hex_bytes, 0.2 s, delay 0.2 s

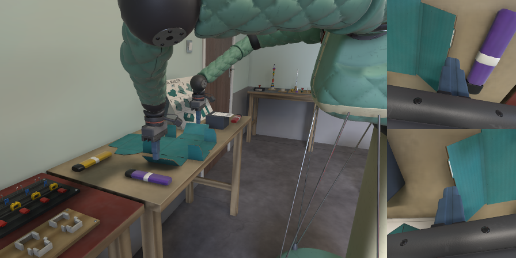R 27 361 1301, 1 100 1, -33 1 -94, 0. L -136 362 832, 0 100 -2, -33 -2 -95, 0. Base. Camera 1202, 0 30 96, 100 0 0

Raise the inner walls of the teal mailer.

80776D970800800800FFF80A88896E800800800FFD800800800
